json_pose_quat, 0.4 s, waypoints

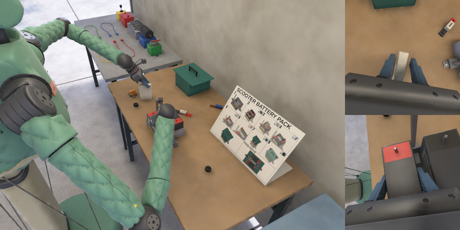R 591 -40 84, 0 61 -79, 100 1 0, 65. L 666 282 113, 54 -20 -82, -33 -94 0, 35. Base. Camera 223 -990 1018, 33 68 -66, 90 -44 -1
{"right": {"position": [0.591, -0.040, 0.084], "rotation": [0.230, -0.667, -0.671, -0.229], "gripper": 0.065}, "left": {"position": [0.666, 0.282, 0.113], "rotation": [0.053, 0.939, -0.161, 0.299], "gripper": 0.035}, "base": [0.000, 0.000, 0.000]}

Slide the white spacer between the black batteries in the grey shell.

{"right": {"position": [0.590, -0.040, 0.084], "gripper": 0.080}, "left": {"position": [0.666, 0.283, 0.113], "rotation": [0.050, 0.939, -0.162, 0.300], "gripper": 0.000}}
